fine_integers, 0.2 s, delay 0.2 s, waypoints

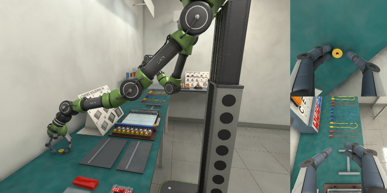R 449 -564 310, -1 -62 -78, -100 -7 7, 27, tips 0 -23 146, 12 21 146, -12 21 146. L 723 305 19, 0 0 -100, 87 49 0, 40, tips 0 29 146, 12 -27 146, -12 -28 147. Base. Camera 141 905 481, 20 -95 -24, -98 -20 0
44881,-56397,30976,19048,-17311,5964,2683,0,-2267,14574,1152,2136,14647,-1151,2118,14616,72290,30467,1874,-15788,-27158,23,3962,0,2909,14581,1151,-2747,14635,-1151,-2780,14656,0,0,0

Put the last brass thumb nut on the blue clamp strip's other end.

44874,-56419,30949,19087,-17221,6014,2694,0,-2271,14570,1151,2028,14641,-1152,2032,14611,72240,30428,1710,-15847,-27161,-6,2125,0,2049,14491,1151,-2077,14645,-1152,-2093,14667,-24,-6,0
